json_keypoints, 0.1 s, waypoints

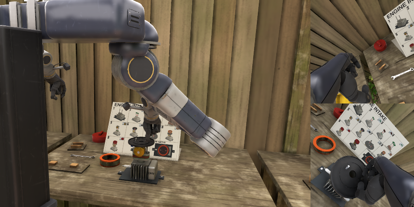R 464 -63 172, -1 -1 -100, 91 42 -1, 9, tips 18 29 106, 18 65 107, 6 43 74, -10 40 66, -22 39 59. L 432 426 312, 0 0 -100, -94 -34 0, 33, tips 15 -14 109, 15 -80 110, 6 -43 74, -10 -41 66, -22 -40 59. Base. Camera -460 -522 533, 89 41 -18, 43 -90 3
{"right": {"points": [464.7, -61.9, 291.8, 450.3, -69.4, 172.0, 477.1, -57.1, 171.6], "thumb": [17.7, 29.5, 106.2], "index": [17.6, 64.7, 107.4], "middle": [6.3, 43.2, 74.1], "ring": [-10.1, 40.1, 65.6], "little": [-21.6, 39.5, 59.5]}, "left": {"points": [432.3, 425.5, 432.2, 407.3, 417.1, 312.2, 456.8, 434.8, 312.2], "thumb": [15.1, -14.1, 109.0], "index": [15.3, -80.1, 109.7], "middle": [6.4, -43.4, 74.3], "ring": [-10.0, -40.6, 66.4], "little": [-21.6, -39.6, 59.1]}, "base": [0.0, 0.0, 0.000]}

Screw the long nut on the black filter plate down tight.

{"right": {"points": [465.3, -61.1, 291.7, 453.4, -71.1, 171.7, 477.3, -52.0, 171.7], "thumb": [17.8, 29.6, 106.2], "index": [17.5, 64.3, 107.4], "middle": [6.5, 43.2, 73.8], "ring": [-10.1, 40.2, 65.8], "little": [-21.4, 39.5, 59.5]}, "left": {"points": [432.6, 426.1, 431.9, 407.4, 417.7, 311.9, 457.3, 435.5, 311.9], "thumb": [15.1, -14.1, 108.9], "index": [15.2, -80.1, 109.7], "middle": [6.4, -43.4, 74.4], "ring": [-10.0, -40.6, 66.5], "little": [-21.4, -39.6, 58.7]}, "base": [-0.5, 0.5, 0.000]}
